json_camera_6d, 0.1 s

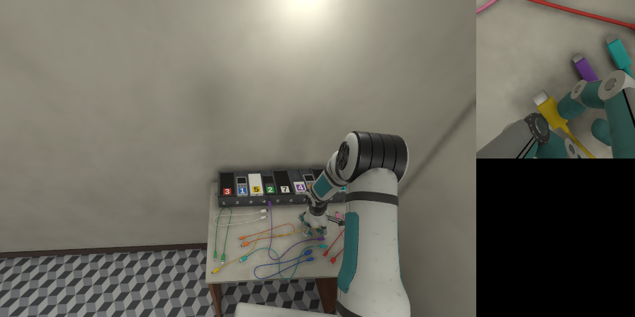R 350 311 974, 23 70 68, -97 22 11, 58, tips 0 28 99, 14 -3 133, 24 33 135, -24 33 135, -15 -3 133. Base. Camera 922, 0 -73 -69
{"arm": {"position": [0.350, 0.311, 0.974], "rotation": [0.068, 0.685, -0.726, -0.970, 0.216, 0.113], "gripper": 0.058, "thumb": [0.000, 0.028, 0.099], "index": [0.014, -0.003, 0.133], "middle": [0.024, 0.033, 0.135], "ring": [-0.024, 0.033, 0.135], "little": [-0.015, -0.003, 0.133]}, "base": [0.000, 0.000, 0.000]}

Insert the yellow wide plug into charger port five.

{"arm": {"position": [0.350, 0.311, 0.974], "rotation": [0.068, 0.684, -0.726, -0.970, 0.216, 0.113], "gripper": 0.053, "thumb": [0.000, 0.028, 0.100], "index": [0.009, -0.002, 0.130], "middle": [0.021, 0.030, 0.137], "ring": [-0.021, 0.029, 0.137], "little": [-0.009, -0.002, 0.129]}, "base": [0.000, 0.000, 0.000]}
